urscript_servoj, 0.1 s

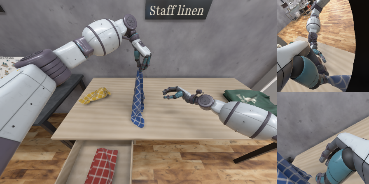R joints 63 66 -59 106 117 -11 28, 723 -206 989, 10 93 -35, 99 -11 -2, 32, tips 21 32 154, 30 84 155, 6 84 155. L joints 112 20 -74 67 117 -94 -69, 767 -20 1181, 1 4 -100, 51 86 4, 0, tips 21 -49 153, 30 -61 154, 10 -60 154. Torso joints 483. Base. Head 0 40. Camera 199 0 1457, 76 0 -64, 0 -100 0
servoj([1.1027, 1.1588, -1.0310, 1.8542, 2.0341, -0.1892, 0.4891]) # right
rq_move(187) # right
set_thumb([0.021, 0.032, 0.154]) # right
set_index([0.030, 0.084, 0.155]) # right
set_middle([0.006, 0.084, 0.155]) # right
servoj([1.9625, 0.3514, -1.2909, 1.1712, 2.0473, -1.6397, -1.1962]) # left
rq_move(255) # left
set_thumb([0.021, -0.049, 0.153]) # left
set_index([0.030, -0.061, 0.154]) # left
set_middle([0.010, -0.060, 0.154]) # left
set_torso([0.483])
set_base([0.000, 0.000, 0.0000])
set_head([0.0011, 0.7008])

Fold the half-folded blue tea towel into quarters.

servoj([1.2576, 1.1661, -1.2467, 1.8277, 1.8768, -0.0965, 0.6658]) # right
rq_move(186) # right
set_thumb([0.022, 0.032, 0.154]) # right
servoj([1.9638, 0.3007, -1.3030, 1.0483, 2.0442, -1.6335, -1.2528]) # left
rq_move(254) # left
set_thumb([0.027, -0.089, 0.134]) # left
set_index([0.028, -0.035, 0.141]) # left
set_middle([0.007, -0.048, 0.148]) # left
set_head([0.0028, 0.6998])
